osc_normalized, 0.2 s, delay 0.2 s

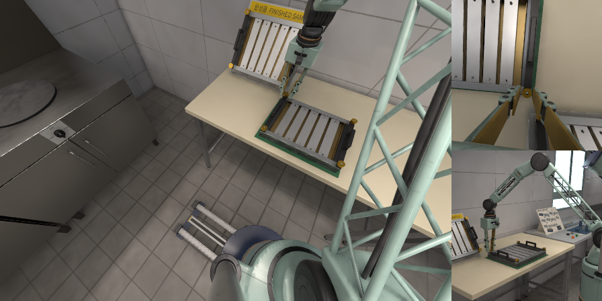R 811 203 77, 0 -1 -100, 22 97 -1, 34. Base. Camera 43 236 634, 47 20 -86, 39 -92 0

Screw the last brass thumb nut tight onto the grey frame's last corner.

[0.000, 0.000, 0.000, 0.000, 0.000, 0.000, 0.81, 0.000, 0.000, 0.000]
